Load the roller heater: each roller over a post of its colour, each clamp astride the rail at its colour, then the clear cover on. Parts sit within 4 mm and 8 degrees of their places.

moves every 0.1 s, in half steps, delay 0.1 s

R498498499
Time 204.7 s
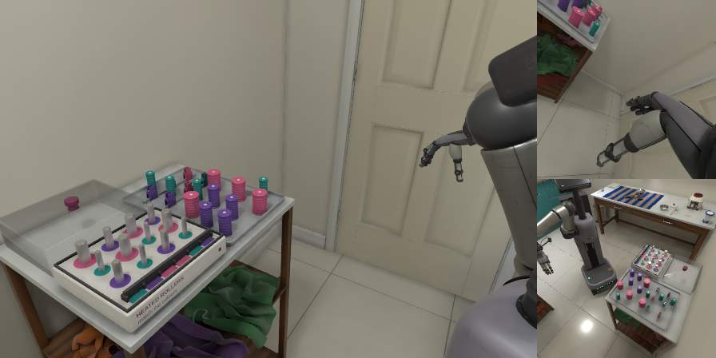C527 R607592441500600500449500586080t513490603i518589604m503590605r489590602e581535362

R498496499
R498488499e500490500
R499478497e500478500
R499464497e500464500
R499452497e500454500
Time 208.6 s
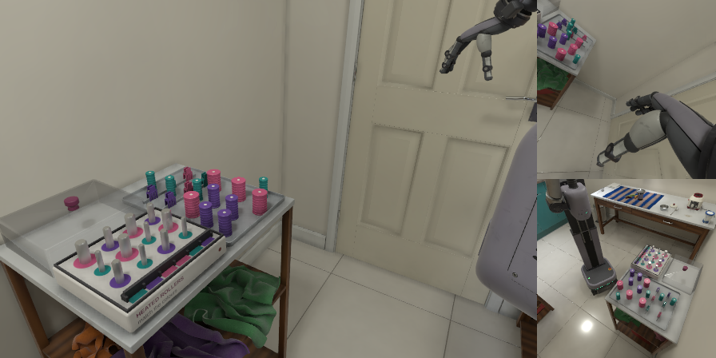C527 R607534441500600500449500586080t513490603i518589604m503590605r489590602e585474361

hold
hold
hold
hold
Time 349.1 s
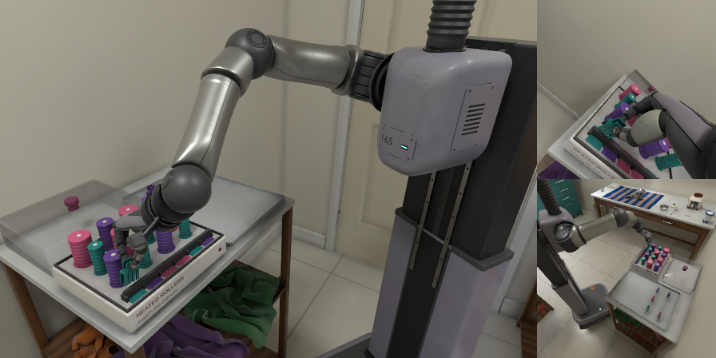C527 R442601367481598494417487554003t513528604i514549605m505538553r492536547e492522418

hold
R502498501
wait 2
R503498499498500499500
R503502499497500496500
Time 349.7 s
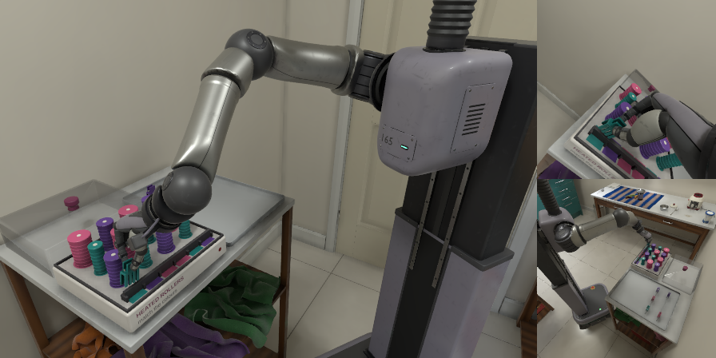C527 R442602367481598494417487554003t513528604i514549605m505538553r492536547e492523418

R503504499497502494500
R503508499
R503512499
R503514499
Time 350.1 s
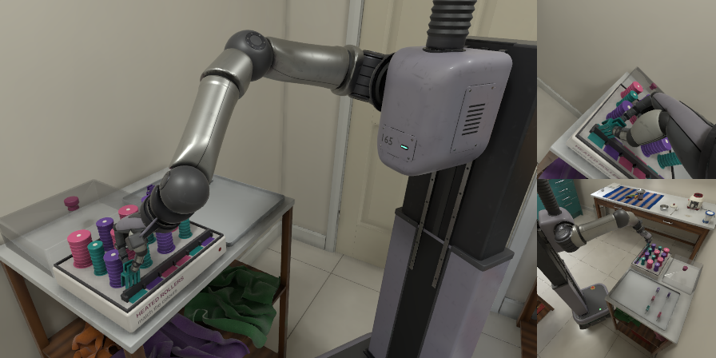C527 R442603367483598493417490554003t513528604i514549605m505538553r492536547e492523418

R504514500
R504510502
R505508503
R504506502504500497500
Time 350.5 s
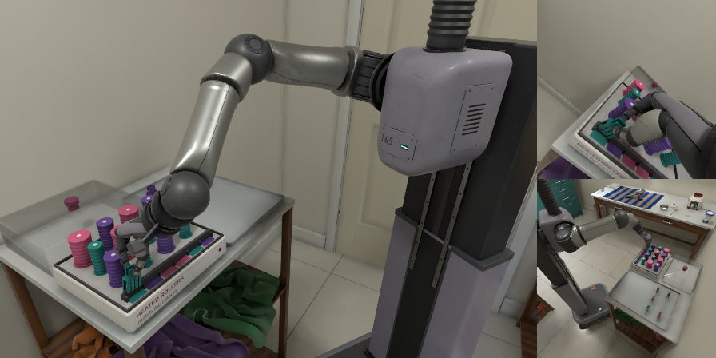C527 R442605367484598493417490554003t513528604i514549605m505538553r492536547e492525418

R501508498507500495500
R497508494513500493500
R496510491516500491500
R497510489519500490500
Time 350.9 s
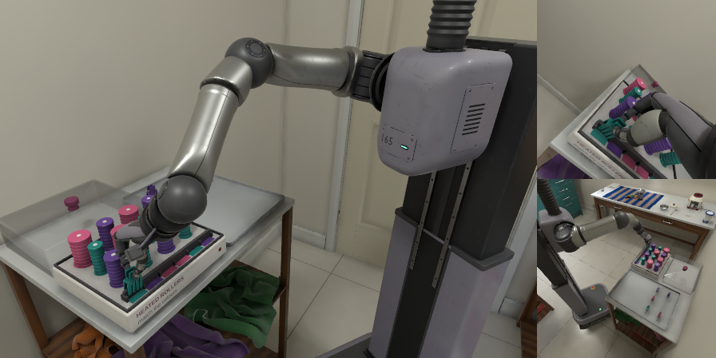C527 R442607367486599497416490554003t513528604i514549605m505538553r492536547e492526417

R497508489516500491500t502508498i501492498
R499506493511500492500t500502499i500498499
Rt500499500i500501500
Rt500498500i500502500
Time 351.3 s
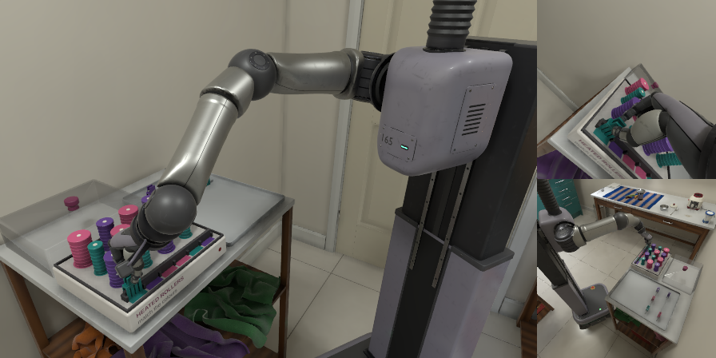C527 R441608366492600505416490553004t513527604i513550606m505538553r492536547e494530412

Rt500497500i500503500
Rt500497500
Rt500498500i500503500m500500501
Rm500501503r500499504
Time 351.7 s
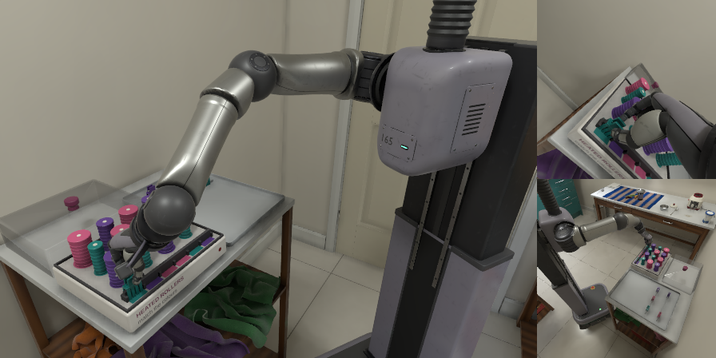C527 R441608366492600506416490553009t513524604i513553606m505538553r492536547e494531411

Rm500499506
Ri499501500m500499503r500499505
Rm500499505r500499505
Rm500499504
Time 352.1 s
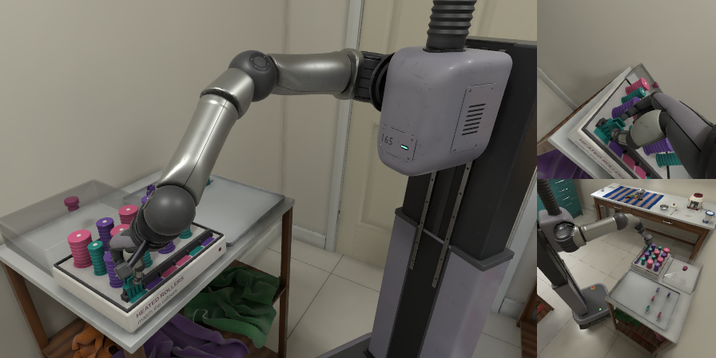C527 R441608366492600506416490553010t513523604i513555606m505537557r492534552e494531411

Rm500500504
Rr500500501
hold
R503488499m500500501
R503474499
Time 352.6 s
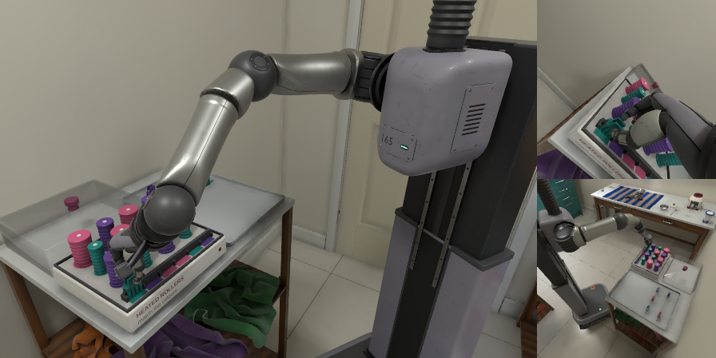C527 R441608366492600506416490553010t513523604i513555606m505537562r492534555e494531411

R502454508
R501436523i500501500
R497430553t500499500
R494440588501500503500
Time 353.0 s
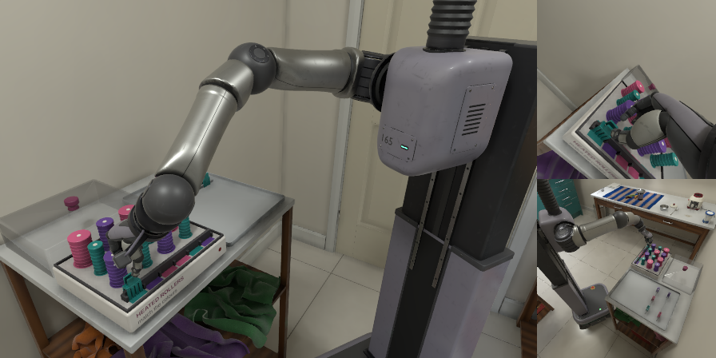C527 R441603367492600506416490553010t513523604i513555606m506537562r492534555e494527413

R491458618
R492476634e483452620
R492490641
R491500643502498501500
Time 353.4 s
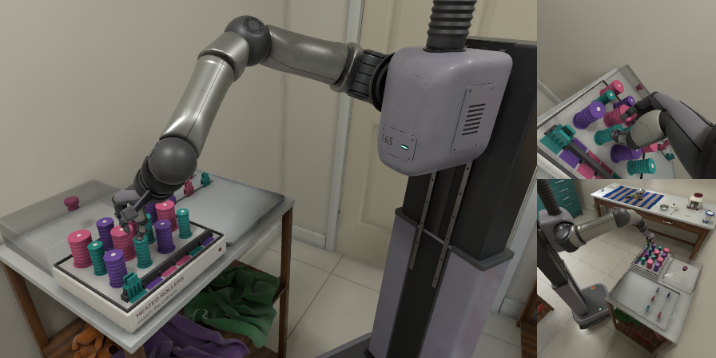C527 R440595383491599506416489553011t513522604i513556606m505537562r492534555e491517428

R491506643
R491512643
R491514640
R491518640502500501500
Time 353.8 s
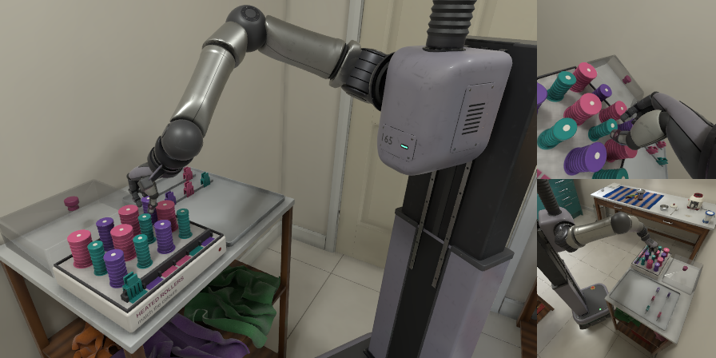C527 R438595406490599506415488552011t513522604i513556606m505537562r492534555e490513448

R491520640
R492522638e528516608
R492526638
R492532638502500501500
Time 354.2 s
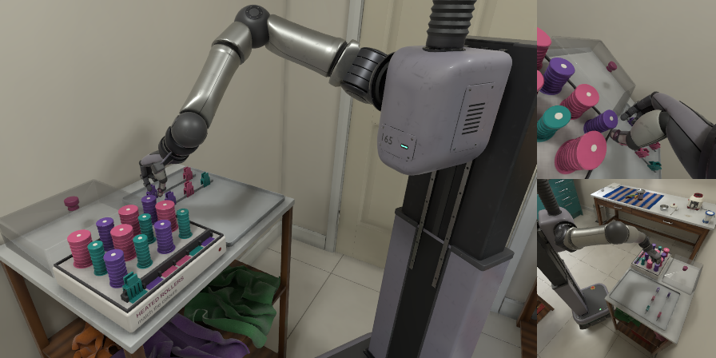C527 R435599429489599506415488552011t513522604i513556606m505537562r492534555e494513465

R491540636501500503500
R492548630
R493554610
R496558584
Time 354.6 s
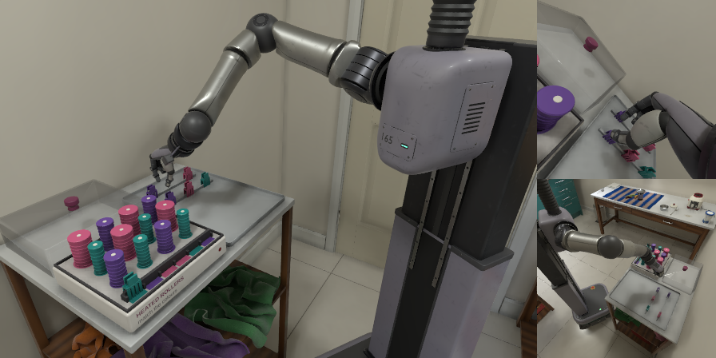C527 R434605451489599507415487552011t513522604i513556606m505537562r492534555e499518480

R498550554
R498536529502500501500
R501520512
R501510503
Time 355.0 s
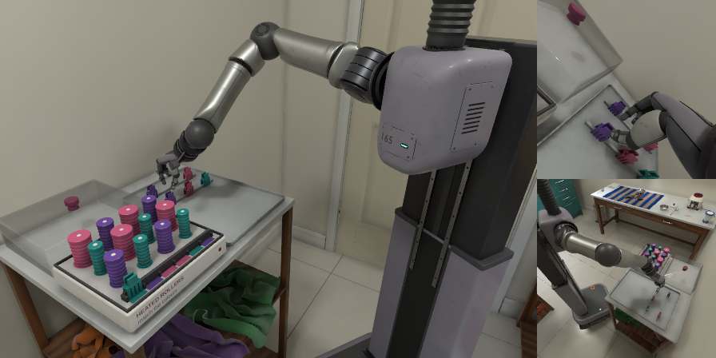C527 R433613462488599507415487552011t513522604i513556606m505537562r492534555e501522484

hold
hold
hold
R501510498
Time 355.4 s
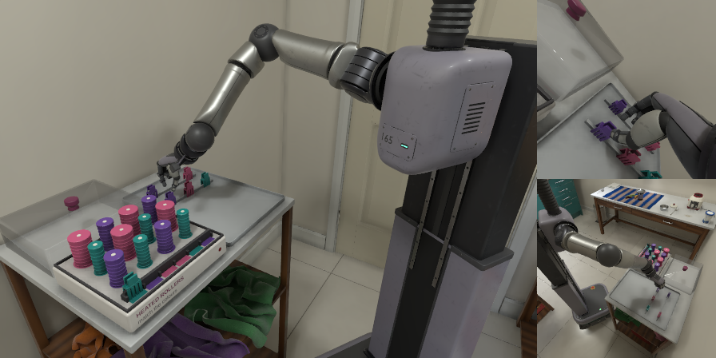C527 R433615463488599507416486552011t513522604i513556606m505537562r492534555e500523483

R501522498
R501530498
R501530498t500504500i501495500
R502522496t500505500i501494500
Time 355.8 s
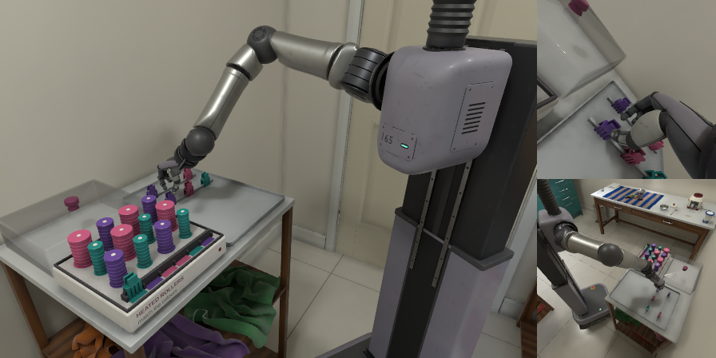C527 R432618463488599507416486552011t513522604i513556606m505537562r492534555e499524482

R501514498i501494500
Rt500504500i500494500
Rt499500500i500497499
Rt500504499i500494498
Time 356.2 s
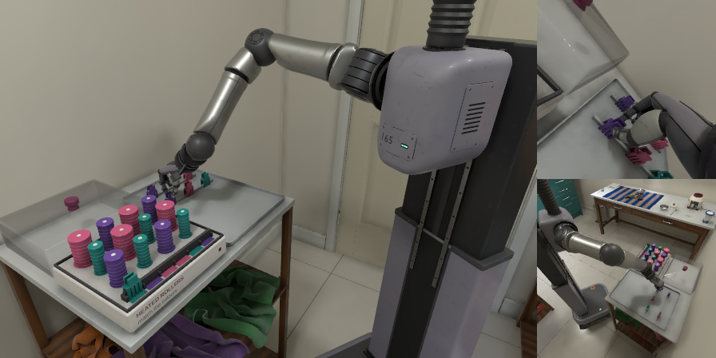C527 R432621462488599507416486552004t513527605i513550606m505537562r492534555e498526480

Rt501508497i502491496m500500497r500500498
Rt501512496i502489496
Rr500500497
Rm500500497
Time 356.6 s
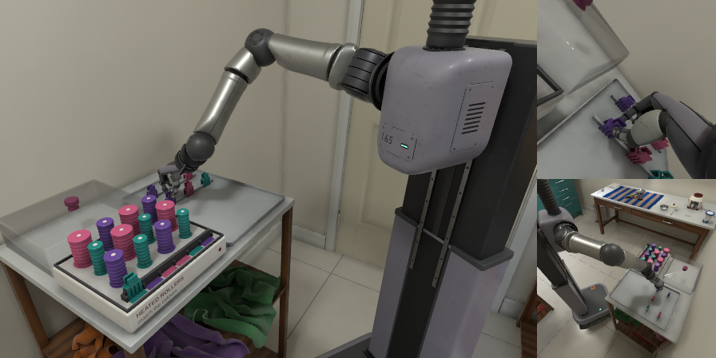C527 R432621462488599507416486552003t513527604i514549605m506537560r492534554e498526480

Rr500500498
R503490499m500500497r500500498
R503476499e510496515
R503448495m500500497r500500498
R504414488
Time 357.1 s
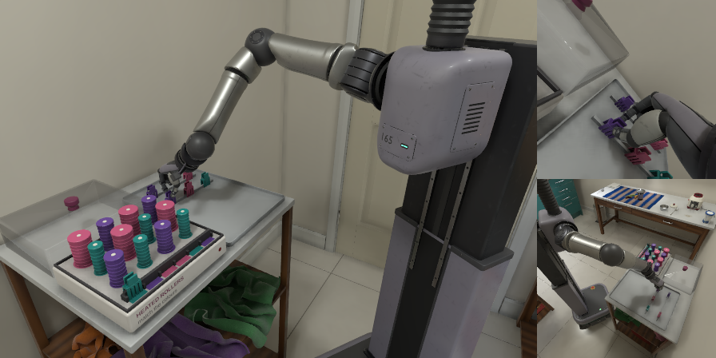C527 R432620462488599507416486552003t513527604i514549605m506537557r492534551e498525481

R506394467m500500498r500500498
R510388439503500499500
R514400410505500496500m500501498r500501498
R518416387506500497500e480450444
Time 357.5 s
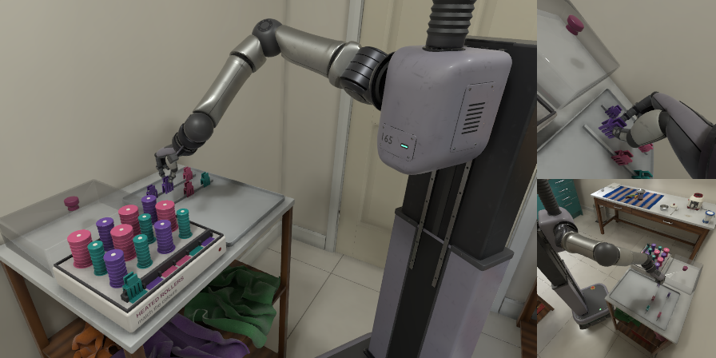C527 R433605459488599507416486552003t513527604i514549605m506537554r492534549e502519485

R519432372507500495500e469454422
R521446364e465462409
R522456357506500494500t502511497r500501499e465466395
R523466356505500496500e468474390
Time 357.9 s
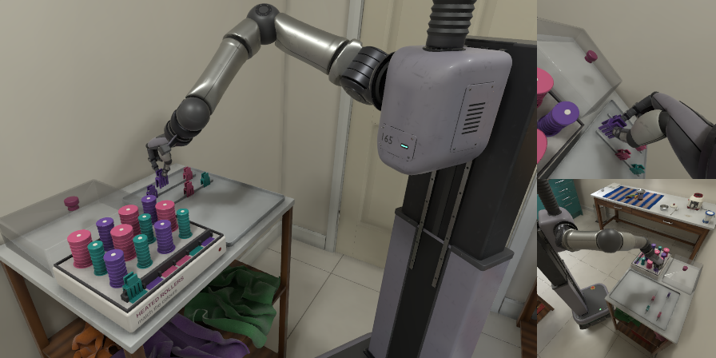C527 R435593440490599511415486551003t513527604i514549605m506538553r492535547e498511474

R524470354506500494500e472482383
R524476354505500496500e477490381
R524480354505500496500e482500377
R524488354505500496500e487508375
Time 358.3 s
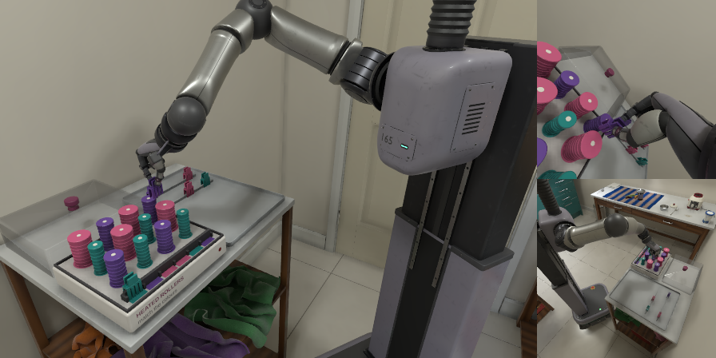C527 R439588417493599514415487551003t513527604i514549605m506538553r492536547e493508455

R525496352506500497500e492520371
R524506354506500497500
R524524358505500496500
R522544366505498496500
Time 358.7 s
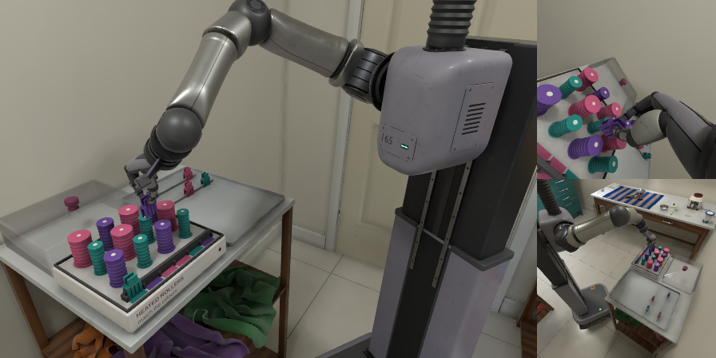C527 R442587394495598517415487551003t513527604i514549605m506538553r492536547e492510435

R520562391
R516572424
R509564457501500498500
R506546480
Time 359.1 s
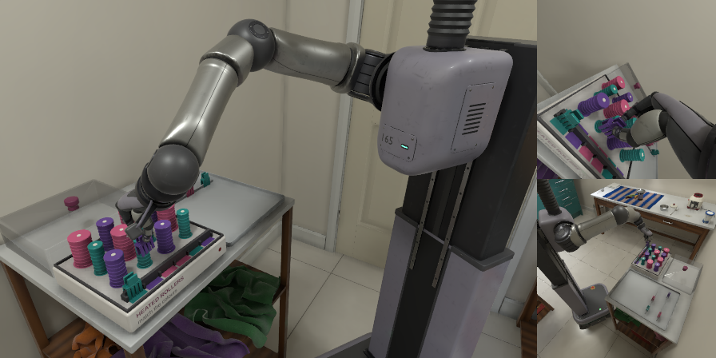C527 R445596375497598520414487550003t513527604i514549605m506538553r492536547e493520417

R502526492500500500500
hold
hold
hold
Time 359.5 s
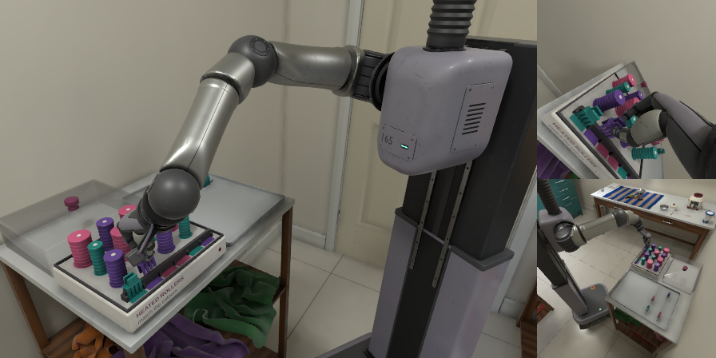C527 R446602373498598520414488550003t513527604i514549605m506538553r492536547e494525413

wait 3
R504498502
hold
hold
R502498501
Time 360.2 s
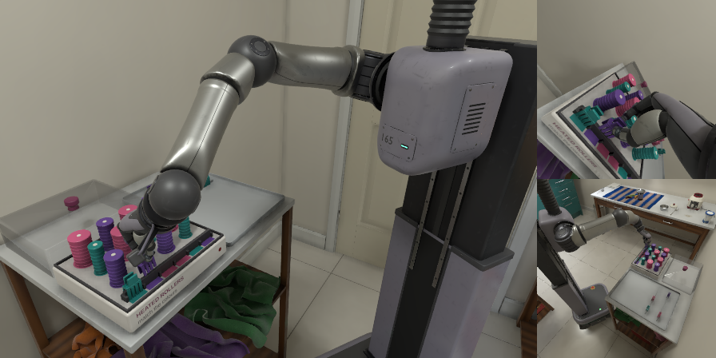C527 R446602373498598520414488550003t513527604i514549605m506538553r492536547e494525414

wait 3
R503502499501502498500
R503506499500502496500
R503510499
R503512499
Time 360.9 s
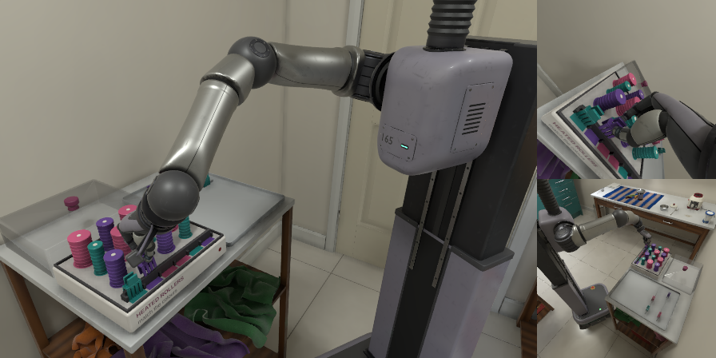C527 R446603373499598520415489551003t513527604i514549605m506538553r492536547e494525413

R503512499
R501512498
R500510496
R499508497499500502500
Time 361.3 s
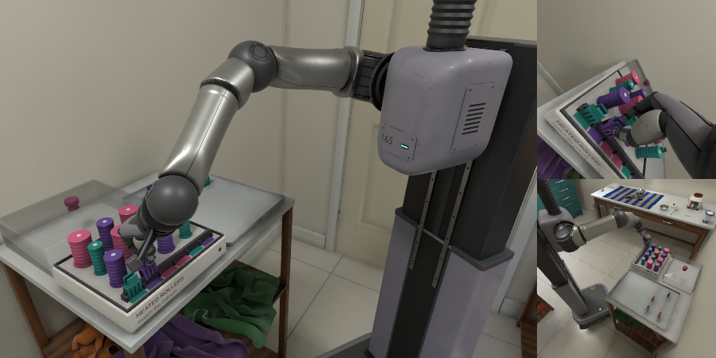C527 R446605373500598520415490551003t513527604i514549605m506538553r492536547e494527413

R503508499495500504500
R504508505492500507500
R507508508486500509500
R508508511483500511500
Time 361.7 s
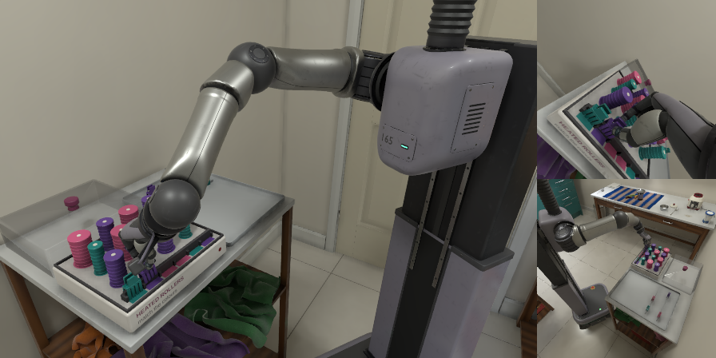C527 R446607373498598517415489551003t513527604i514549605m506538553r492536547e494528413

R509508509483500511500
R508506506485500510500t501506498i501495498
R506504506490500506500t500501500i500499500
Rt500498500i500501500
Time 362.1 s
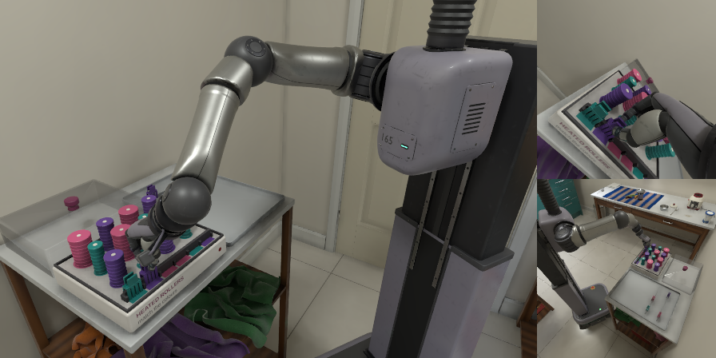C527 R446608374492599508415489552004t513527604i514549605m506538553r492536547e492525417

Rt500497500i500502500
Rt500497500i500503500
hold
Rt500499500i499503500m500500502r500499502
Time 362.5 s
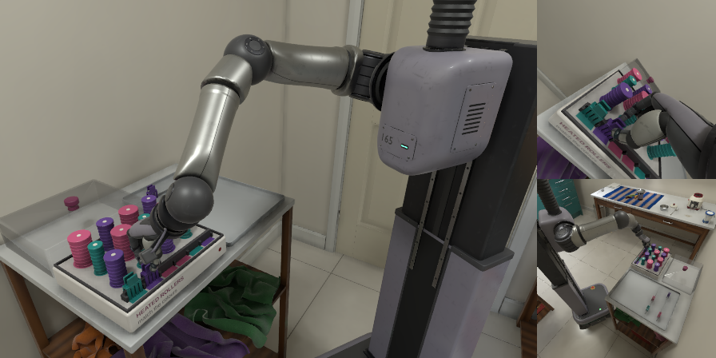C527 R446608374491599507416489552008t513524604i514552605m506538553r492536547e492525418

Rm500499505r500499504
Rm500500505r500498505
Ri500501500m500499506r500498505
Rm500501503r500499505
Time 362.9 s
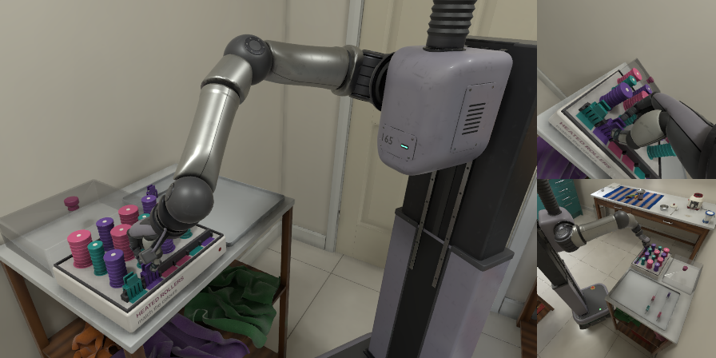C527 R446608374491599507416489552010t513524604i513555605m506537557r492534551e492525418

Rm500500502
Rm499500502
hold
R503496499
R502484501m500500501
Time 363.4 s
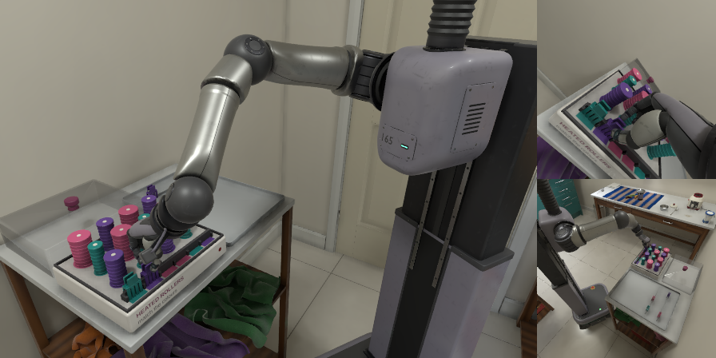C527 R446608374491599507416489552010t513523604i513555606m505537561r492533555e492525418

R502466505t500499500i500501500m500500501
R501442528
R498428555
R496436591
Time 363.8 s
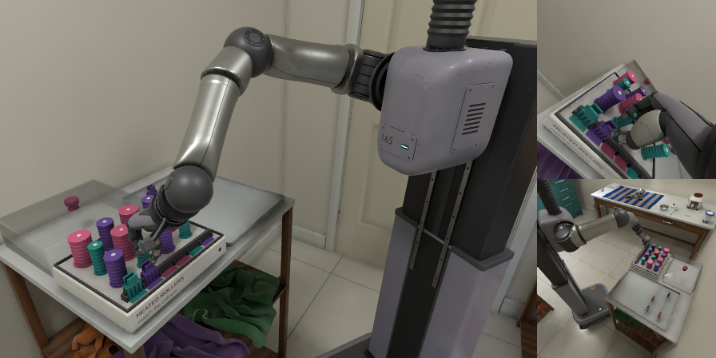C527 R446603376491599507416489552011t513523604i513556606m505537562r492533555e492522420

R493458619
R493482637
R492498646502500501500
R492506646
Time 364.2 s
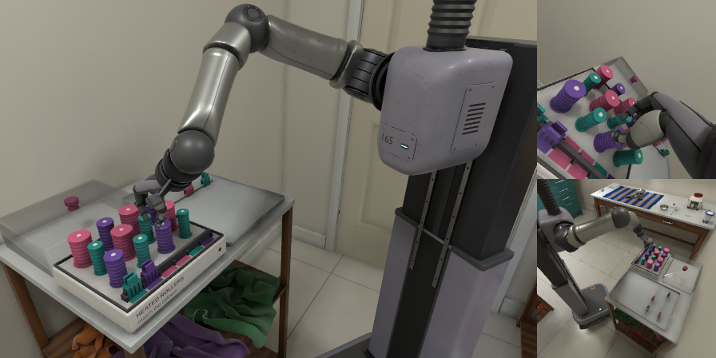C527 R445596395491599507415489552011t513523604i513556606m505537562r492533555e491513435

R494508647
R492510646
R492510646499500502500
R491510647e534508623
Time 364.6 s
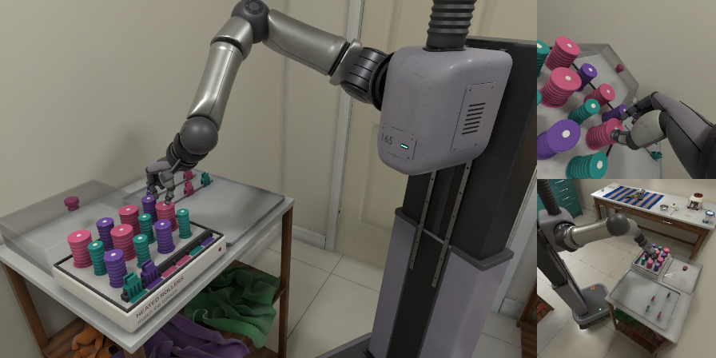C527 R443598419490599507415488552011t513523604i513556606m505537562r492533555e492510454

R492510646e541514622
R494510647502500501500e548520619
R494512647e555526613
R492512646
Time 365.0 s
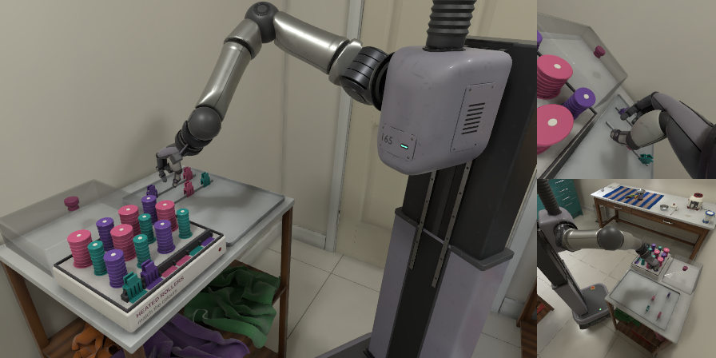C527 R441599443490599507415488552011t513523604i513556606m505537562r492533555e498511474

R492514646
R493516644
R493520644
R494524642501500503500e541500538
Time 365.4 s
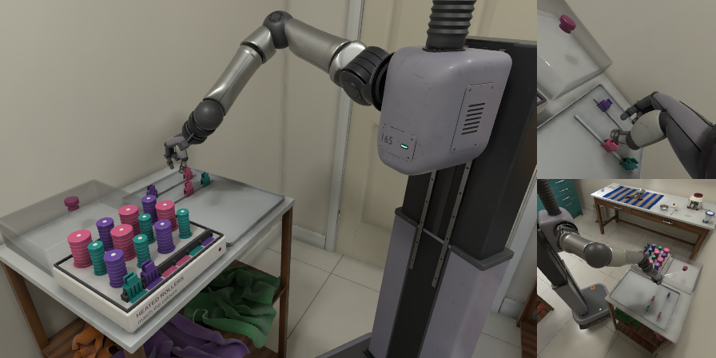C527 R439602466489599507416487552011t513523604i513556606m505537562r492533555e508516490

R492526641e518474505
R491530643e498464483
R492534638e486478479
R494538617e487506491
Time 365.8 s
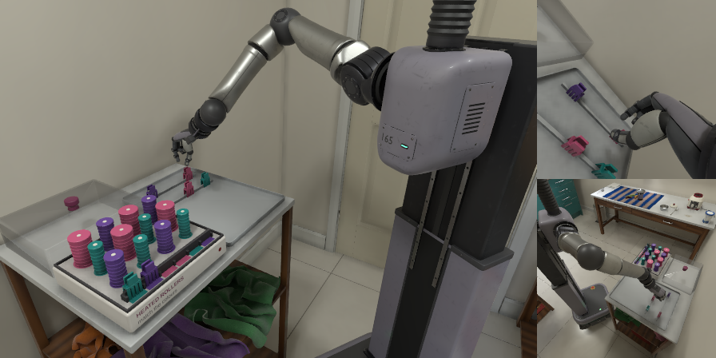C527 R437607489488599507416486552011t513523604i513556606m505537562r492533555e513514494

R495540590
R498536555
R500526530
R501514512
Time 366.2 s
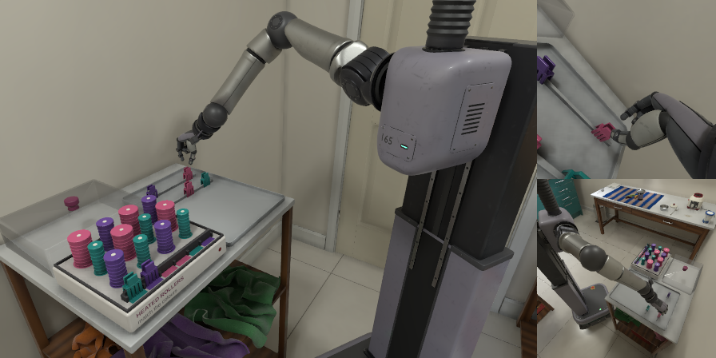C527 R436613503488599507416487552011t513523604i513556606m505537562r492533555e512516493

hold
hold
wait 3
R500498496
hold
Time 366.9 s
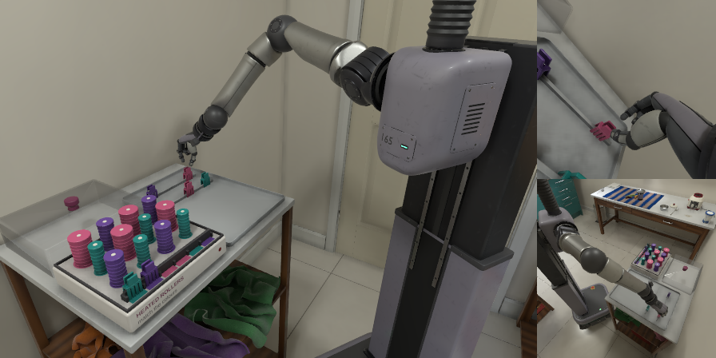C527 R436615505488599507416486552011t513523604i513556606m505537562r492533555e512518494

R500498496
hold
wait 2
R501510498
R501522498
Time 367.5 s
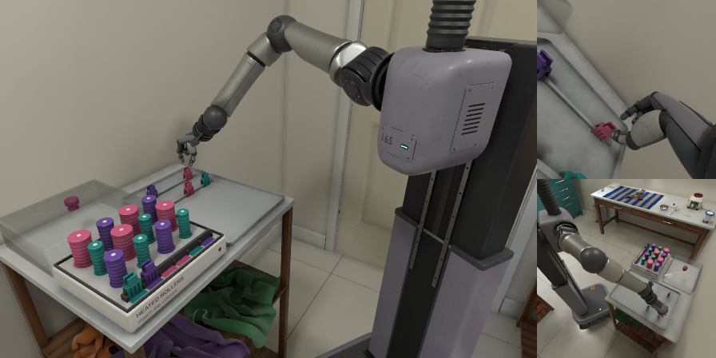C527 R436615504488599507416486552011t513523604i513556606m505537562r492533555e512518494

R501530498
R501530498t500504500i500495500
R501522498
R501514498t500504500i500494500
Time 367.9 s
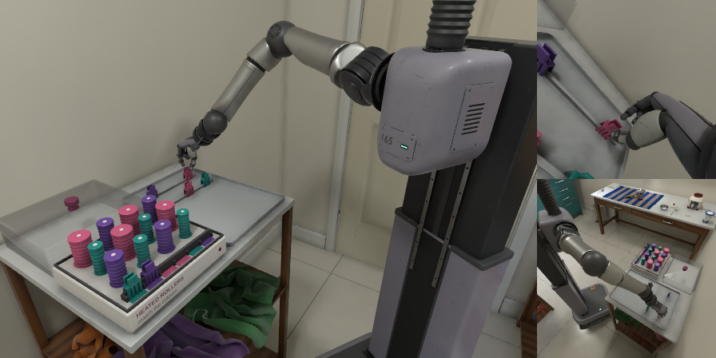C527 R436619504488599507416486552010t513523604i513556606m505537562r492533555e511522495

Rt500504500i500494500
Ri501494500
Rt500501500i500496499
Rt500505498i501493497m500500499r500501499
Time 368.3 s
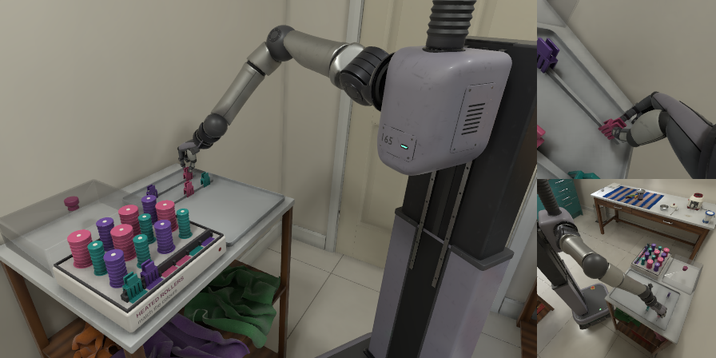C527 R436620504488599507416486552004t513527605i513550606m505537562r492533555e511524496

Rt501510496i502489495m500500497r500500497
Rt501512496
Ri502490496r500500498
Rm500500497r500500498
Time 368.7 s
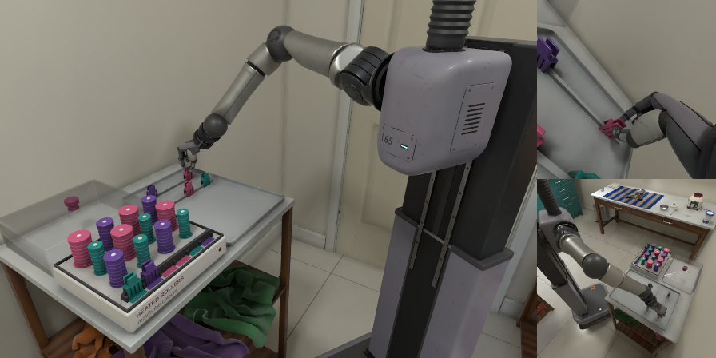C527 R436621504488599507416486552003t513527604i514548605m505537560r492534553e511525496

R501490498r500500498
R501474498r500500498
R500444491m500500498r500500498
R503410481e503414472
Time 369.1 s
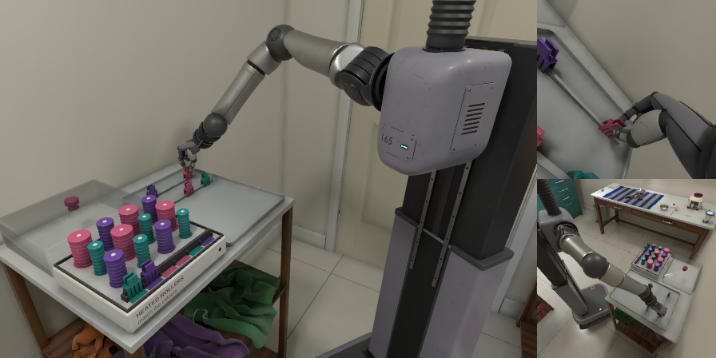C527 R436620504488599507416486552003t513527604i514548605m505537557r492534550e511523495

R507390458503502499500t502512497i501490497m500500498r500501498e500390450
R511392429e494386431
R515412397504502497500m500500498
R517438371504500497500
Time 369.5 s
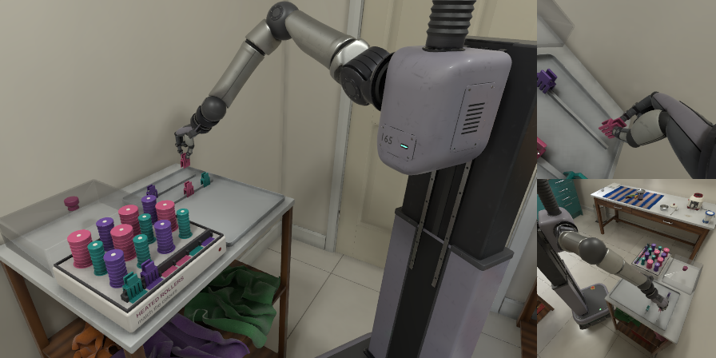C527 R436605499488599508416486552003t513527604i514549605m505537555r492535548e511508489

R518458357505500496500t501510497m500500498r500501499
R520470352505500496500e477462429
R520474349505500496500e476470426
R520476348505500496500e475476423
